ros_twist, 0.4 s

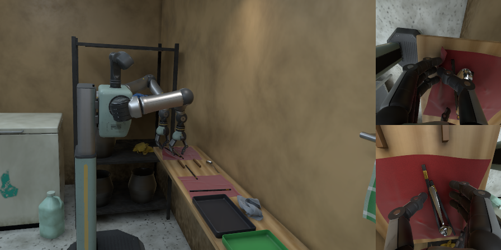R 463 39 29, -6 -2 -100, -100 1 5, 45, tips 0 -32 145, 23 30 147, 0 30 146, -23 31 146. L 390 200 24, -3 -1 -100, 100 1 -3, 0, tips 0 6 143, 23 -2 144, 0 -11 147, -23 -2 144. Base. Camera -91 -1903 691, 29 93 -23, 96 -29 6

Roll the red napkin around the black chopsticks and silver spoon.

right_twist: {linear: {x: -0.021, y: -0.012, z: 0.069}, angular: {x: 0.04, y: -0.10, z: 0.07}}
right_gripper: {position: 0.045}
right_thumb: {thumb_x: 0.000, thumb_y: 0.000, thumb_z: 0.000}
right_index: {index_x: 0.000, index_y: 0.000, index_z: 0.000}
right_middle: {middle_x: 0.000, middle_y: 0.000, middle_z: 0.000}
right_ring: {ring_x: 0.000, ring_y: 0.000, ring_z: 0.000}
left_twist: {linear: {x: 0.000, y: -0.001, z: 0.000}, angular: {x: 0.00, y: 0.00, z: 0.00}}
left_gripper: {position: 0.000}
left_thumb: {thumb_x: 0.000, thumb_y: 0.000, thumb_z: 0.000}
left_index: {index_x: 0.000, index_y: 0.000, index_z: 0.000}
left_middle: {middle_x: 0.000, middle_y: 0.000, middle_z: 0.000}
left_ring: {ring_x: 0.000, ring_y: 0.000, ring_z: 0.000}
cmd_vel: {linear: {x: 0.000, y: 0.000}, angular: {z: 0.000}}
